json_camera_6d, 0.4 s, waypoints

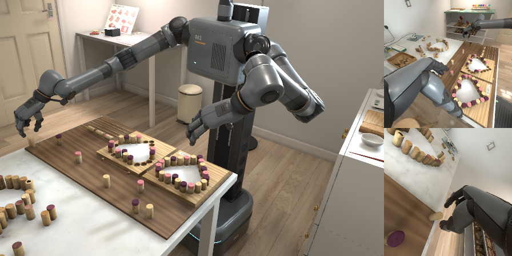R -643 11 1154, -27 78 56, -62 30 -72, 21, tips 17 20 124, 26 72 125, 6 44 75, -13 41 67. L 52 3 837, -7 52 85, 98 -14 17, 96, tips 17 13 122, 29 -106 123, 6 -107 125, -18 -107 121. Base. Camera 675, 6 -88 -47
{"right": {"position": [-0.643, 0.011, 1.154], "rotation": [0.736, 0.543, -0.405, -0.620, 0.301, -0.724], "gripper": 0.021, "thumb": [0.017, 0.020, 0.124], "index": [0.026, 0.072, 0.125], "middle": [0.006, 0.044, 0.075], "ring": [-0.013, 0.041, 0.067]}, "left": {"position": [0.052, 0.003, 0.837], "rotation": [-0.210, -0.842, 0.497, 0.975, -0.142, 0.170], "gripper": 0.096, "thumb": [0.017, 0.013, 0.122], "index": [0.029, -0.106, 0.123], "middle": [0.006, -0.107, 0.125], "ring": [-0.018, -0.107, 0.121]}, "base": [0.000, 0.000, 0.000]}

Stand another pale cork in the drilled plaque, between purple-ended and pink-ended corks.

{"right": {"position": [-0.646, 0.017, 1.157], "rotation": [0.729, 0.554, -0.403, -0.623, 0.293, -0.725], "gripper": 0.021, "thumb": [0.017, 0.020, 0.124], "index": [0.025, 0.071, 0.125], "middle": [0.006, 0.044, 0.075], "ring": [-0.013, 0.041, 0.067]}, "left": {"position": [0.053, 0.002, 0.838], "rotation": [-0.209, -0.842, 0.497, 0.975, -0.142, 0.170], "gripper": 0.096, "thumb": [0.017, 0.013, 0.122], "index": [0.029, -0.106, 0.123], "middle": [0.006, -0.107, 0.125], "ring": [-0.018, -0.107, 0.121]}, "base": [0.000, 0.000, 0.000]}
